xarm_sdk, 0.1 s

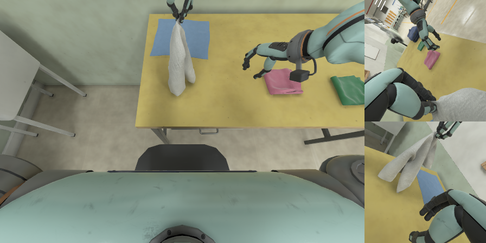R 407 -226 1002, 3 2 -100, 81 59 3, 31, tips 13 17 104, 18 61 105, 4 61 105. L 517 2 1091, 17 -1 -99, 1 100 -1, 0, tips 12 -31 105, 18 -40 105, 4 -38 104. Base. Head 0 63. Camera 125 -1 1324, 32 0 -95, 0 -100 0
right.set_servo_cartesian([407.0, -225.7, 1002.4, 178.0, -0.2, 126.1])
right.set_gripper_position(323)
right.move_thumb(12.8, 17.5, 104.4)
right.move_index(17.8, 60.6, 105.1)
right.move_middle(3.7, 60.8, 105.1)
left.set_servo_cartesian([517.5, 2.0, 1090.7, -179.3, 9.8, 179.3])
left.set_gripper_position(0)
left.move_thumb(12.4, -30.8, 104.5)
left.move_index(18.3, -39.5, 104.7)
left.move_middle(3.7, -37.8, 103.6)
base.move(0.0, 0.0, 0.0)
head.move(-0.1, 63.0)

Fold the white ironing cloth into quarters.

right.set_servo_cartesian([412.2, -236.9, 995.7, 178.3, 0.1, 123.1])
right.set_gripper_position(321)
right.move_thumb(12.8, 17.2, 104.7)
right.move_index(17.9, 60.6, 105.1)
right.move_middle(3.7, 60.7, 105.1)
left.set_servo_cartesian([530.0, 1.6, 1120.5, -178.9, 15.2, 179.4])
left.move_thumb(17.4, -64.6, 85.5)
left.move_index(13.7, -16.3, 90.6)
left.move_middle(4.7, -28.8, 98.6)
head.move(-0.1, 62.9)
